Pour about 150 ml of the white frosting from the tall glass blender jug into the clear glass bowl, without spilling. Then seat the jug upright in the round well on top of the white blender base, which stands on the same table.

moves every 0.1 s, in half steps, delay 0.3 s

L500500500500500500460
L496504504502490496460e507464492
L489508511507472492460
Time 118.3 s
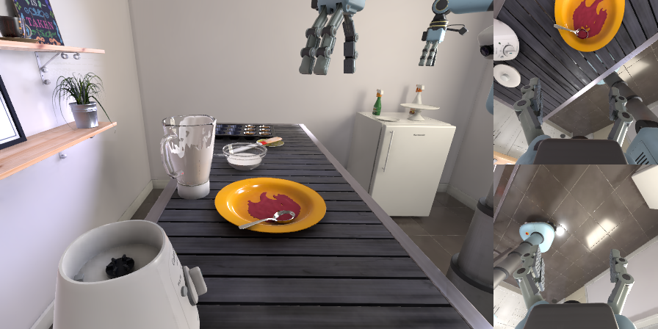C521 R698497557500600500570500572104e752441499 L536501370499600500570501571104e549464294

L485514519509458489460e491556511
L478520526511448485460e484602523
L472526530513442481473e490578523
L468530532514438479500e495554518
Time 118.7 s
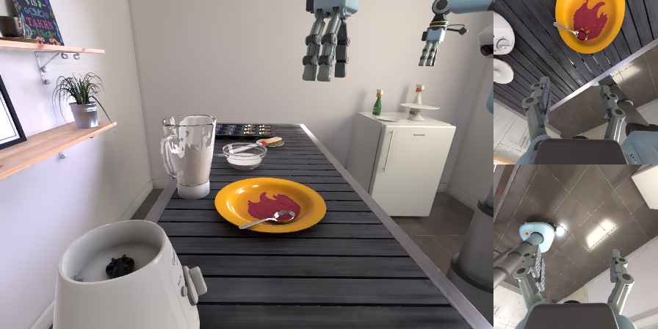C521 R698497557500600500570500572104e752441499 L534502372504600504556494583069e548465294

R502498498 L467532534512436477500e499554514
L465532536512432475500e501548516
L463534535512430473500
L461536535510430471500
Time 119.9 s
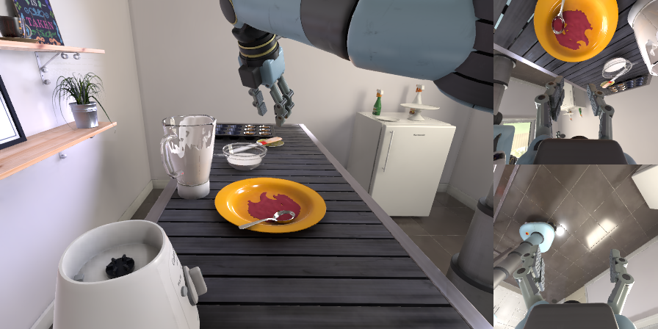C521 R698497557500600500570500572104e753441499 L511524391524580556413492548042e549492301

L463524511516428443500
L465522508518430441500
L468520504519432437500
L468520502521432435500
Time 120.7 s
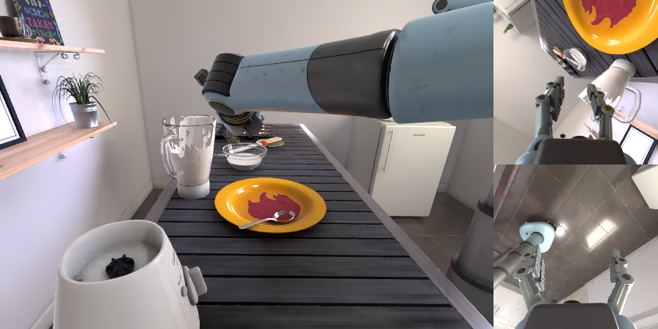C521 R698497557500600500570500572104e753441499 L496534395502546589440572465042e556494294

L476514498531438428500
L476514496531436428500
L476516496533436428500
L478516498535434430500
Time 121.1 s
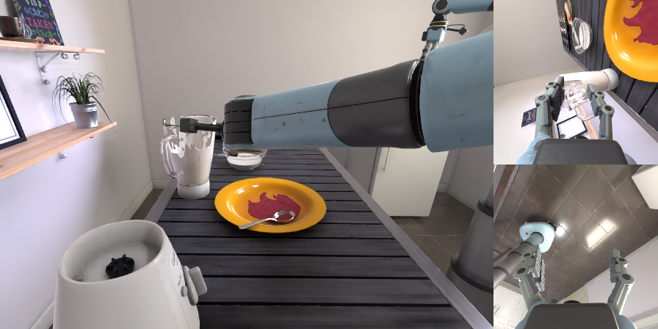C521 R698497557500600500570500572104e753441499 L491537395480530593504595470042e560496292

L480514499535432432500
L480514497535430434500
L482514495535434436500
L482512497541442437500
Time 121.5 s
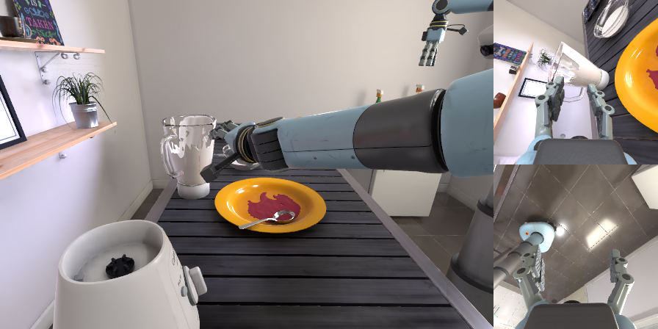C521 R698497557500600500570500572104e753441499 L485541394450525583558581511042e564501290

L482514499545450435500
L480516501549456435500
L478520502551460437500
L476522504552462440500
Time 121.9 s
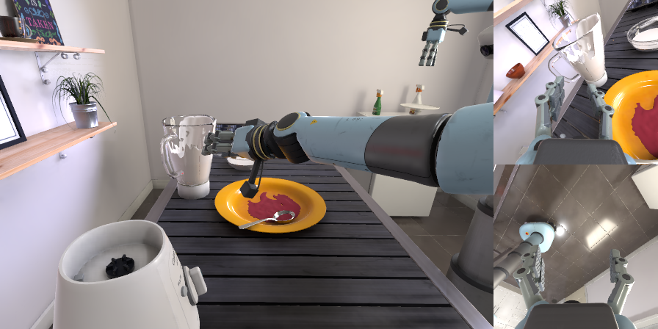C521 R698497557500600500570500572104e753441499 L481544393431533564572536559042e568510294

L476522504554464440500
L473522506552468442500
L471522506552470444500
L471524508550470445500
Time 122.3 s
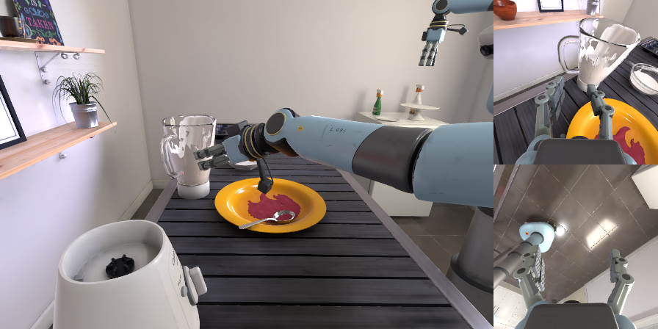C521 R698497557500600500570500572104e753441499 L477548394430541559558484580042e568515299

L473524508548470447500
L473522508546472451500
L473522508544474453500
L473522508541476457500
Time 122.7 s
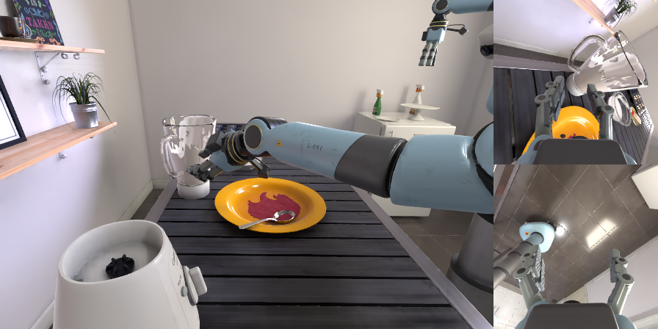C521 R698497557500600500570500572104e753441499 L470554396436546561517431570042e566521308

L475520508537478461500
L477518506531482464500
L479514507526486470500
L483512507520490477500
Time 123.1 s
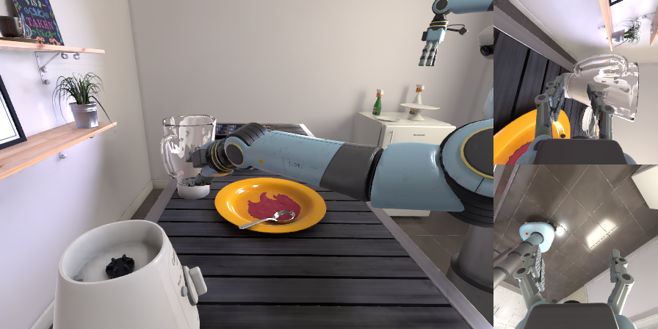C521 R698497557500600500570500572104e753441499 L464559398440547565480413544042e564524315

L487508507513494485500
L494504504507498492500
hold
hold
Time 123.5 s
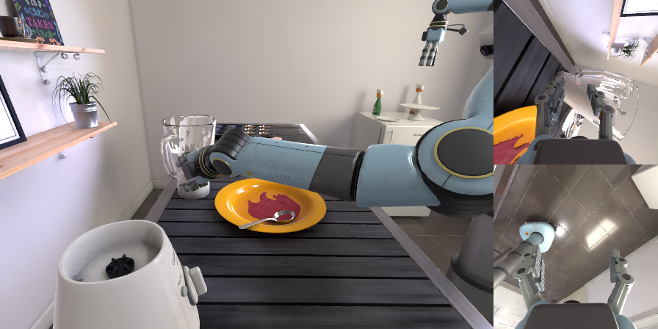C521 R698497557500600500570500572104e753441499 L460562399443547568462412529042e562525320

hold
hold
L494500506
L487504513
L478508526
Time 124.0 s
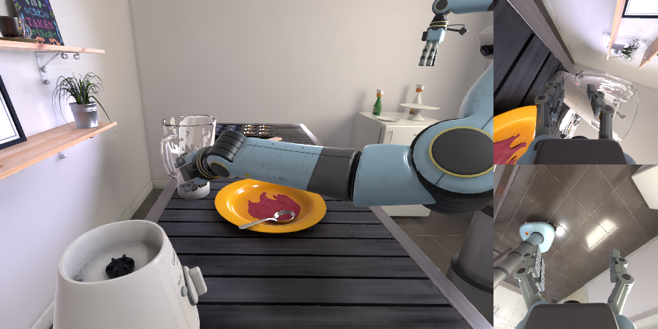C521 R698497557500600500570500572104e753441499 L460562400444547568460413528042e561525322

L471514536
L465518544
L461524545
L463526543500498500500
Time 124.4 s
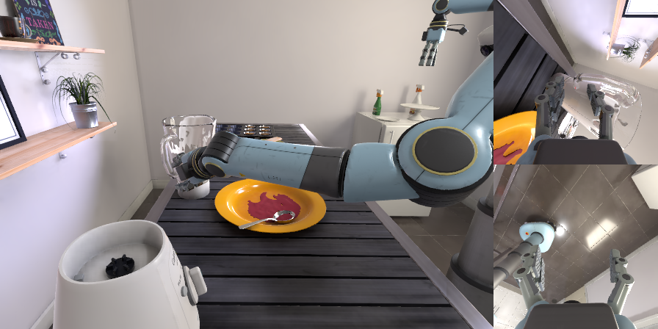C521 R698497557500600500570500572104e753441499 L455564405444547568460412527042e558526331

L469524536
L478518524
L487512517
L493506508
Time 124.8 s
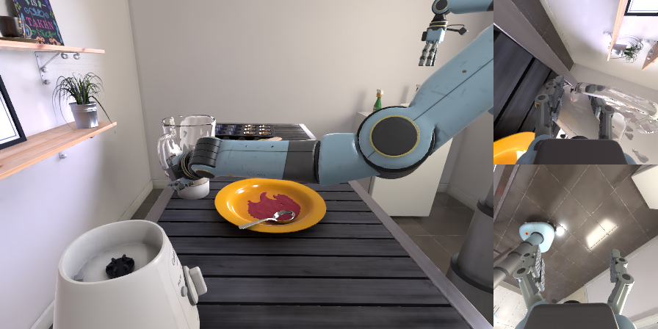C521 R698497557500600500570500572104e752441499 L448569414444547568460412527042e553524347

L498502502
hold
L500500498500500500460
L500500500500500500460
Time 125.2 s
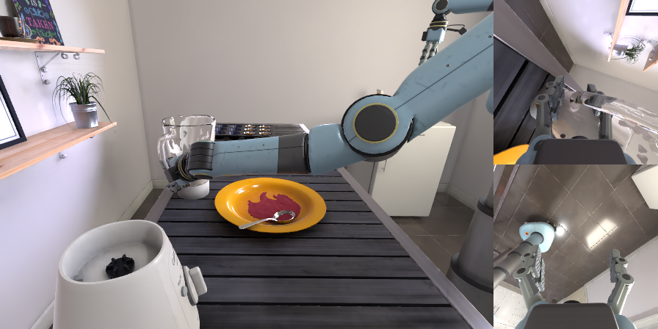C521 R698497557500600500570500572104e753441499 L446571416444547568460412527042e551521352

L500500500500500500460
L500500500500500500465
hold
hold
L500494500
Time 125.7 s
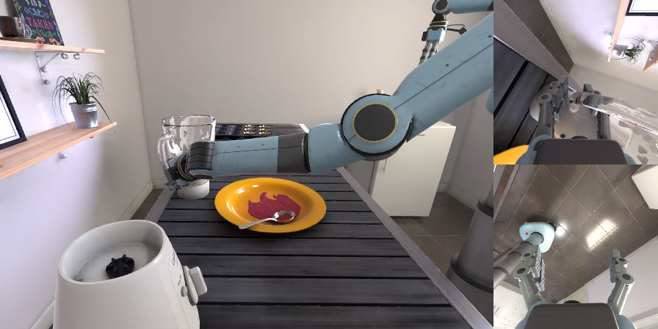C521 R698497557500600500570500572104e753441499 L446571417444547568460412527016e550521353

hold
hold
hold
hold
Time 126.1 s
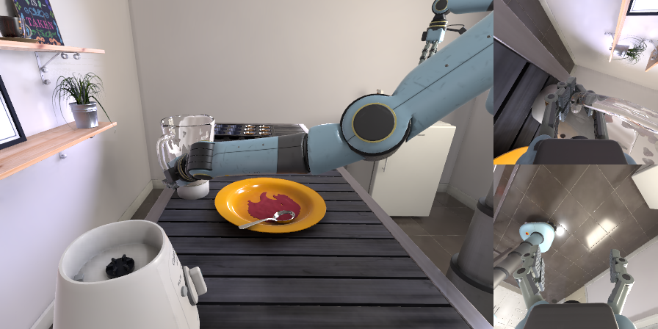C521 R698497557500600500570500572104e752441499 L446572416444548567461413529001e551521353

L502484498
L502474498
L502456500
L502440500
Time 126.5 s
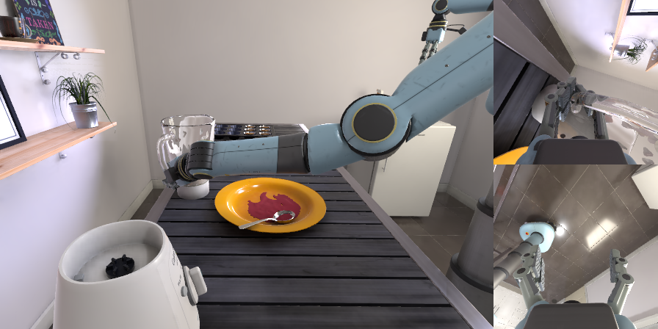C521 R698497557500600500570500572104e753441499 L446572416443548567461413530001e551522352

L506430498
L506434498
L504448498
L504464500
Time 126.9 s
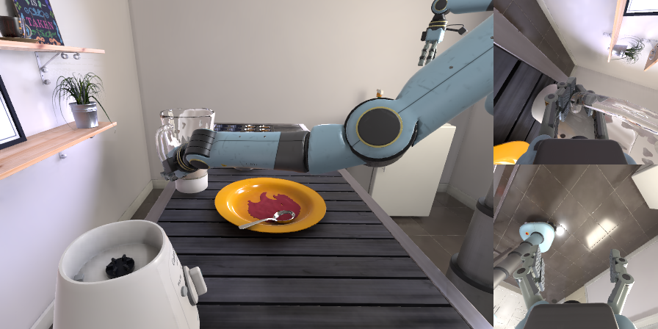C521 R697497557500600500570500572104e753441499 L445563416443548567461413530001e551523348

hold
L504484500
hold
hold
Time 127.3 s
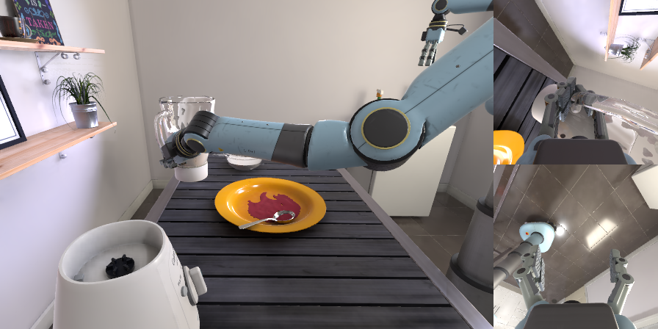C521 R697497557500600500570500572104e753441499 L445556416443548567461413530001e551522346

hold
hold
L506486498
L508484497
L508486497508500495500
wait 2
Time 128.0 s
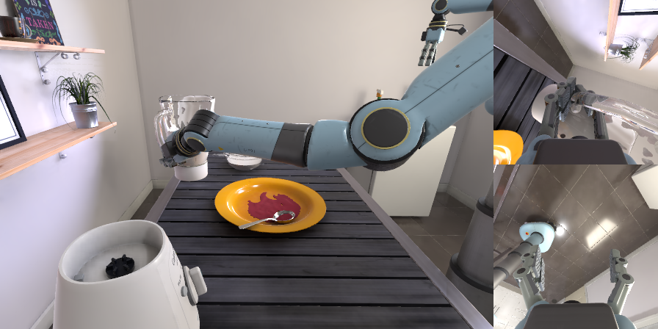C521 R697497557500600500570500572104e753441499 L446556416443548567461413530001e552522345

L506488506502502498500
L507486513500504498500
L510484523498508500500
L512482531496510502500
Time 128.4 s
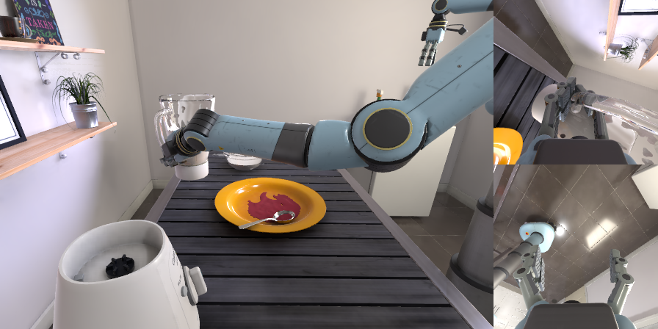C521 R697497557500600500570500572104e752441499 L446556416443548567461413529001e551522345

L515480539492512501500
L517476547490514503500
L518474549488516505500
L519474547487516507500
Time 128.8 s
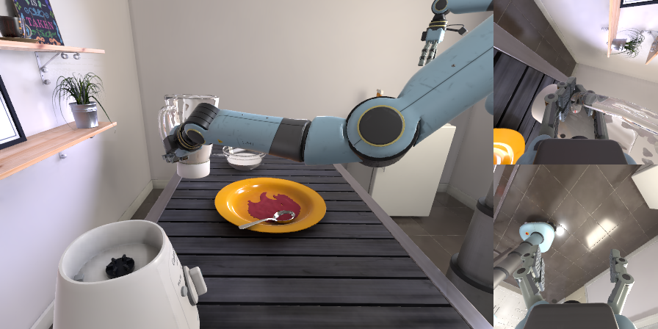C521 R697497557500600500570500572104e753441499 L447555422446552566466414539001e550521351

L517474545487514509500
L517474541485514511500
L517474539485512511500
L516472535487512511500
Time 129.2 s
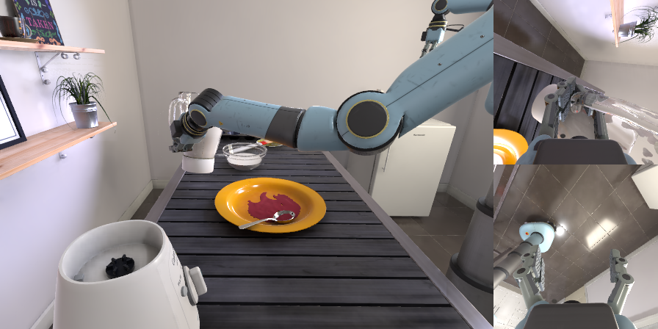C521 R697497557500600500570500572104e752441499 L449552433449557564478419555001e550520360

L516472531487510511500
L514474525485508513500
L515474521485506513500
L513474517487504511500
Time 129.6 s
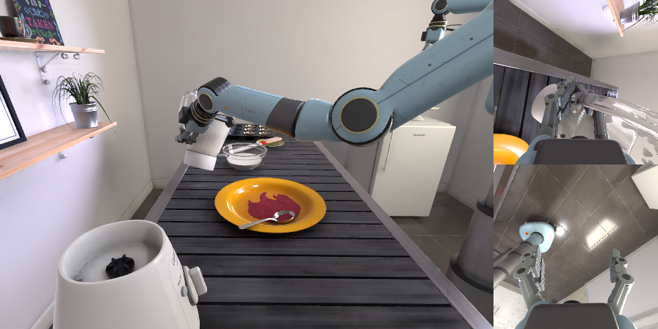C521 R697497557500600500570500572104e752441499 L452548441447561559494428569001e551519367

L513476511489502509500
L512480507491502507500
L510484503496502504500
L506484500498500500500
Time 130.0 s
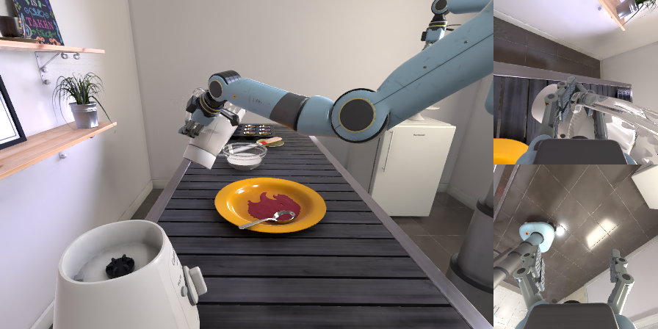C521 R697497557500600500570500572104e752441499 L453545446441562552504438579001e553520372

hold
hold
hold
L506490498
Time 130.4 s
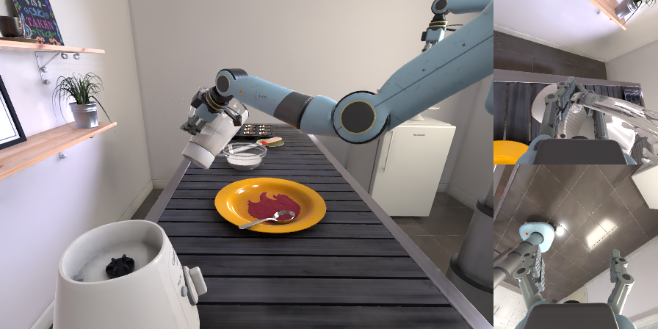C521 R697497557500600500570500572104e753441499 L454543447437562547509447584001e555521374

hold
hold
hold
hold
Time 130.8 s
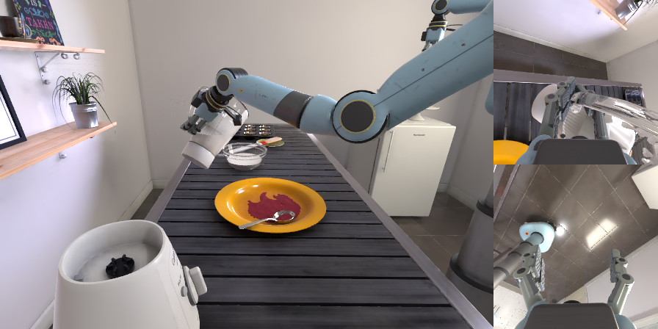C521 R697497557500600500570500572104e753441499 L454543447437562547509446584001e555521374

hold
hold
hold
hold
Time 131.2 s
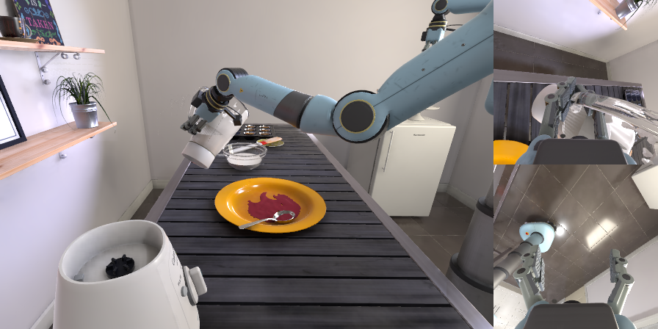C521 R697497557500600500570500572104e753441499 L454543447437562547509446584001e555521374

hold
hold
hold
hold
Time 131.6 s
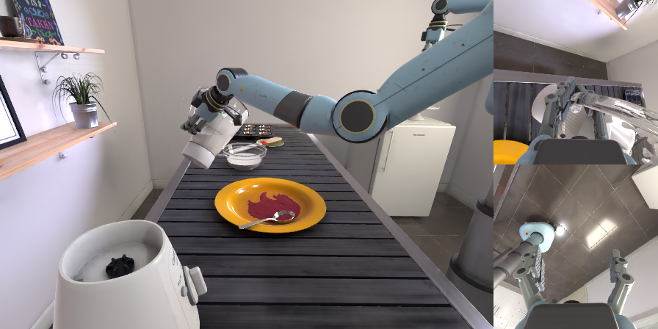C521 R697497557500600500570500572104e753441499 L454543447437562547509446584001e555521374

hold
hold
hold
hold
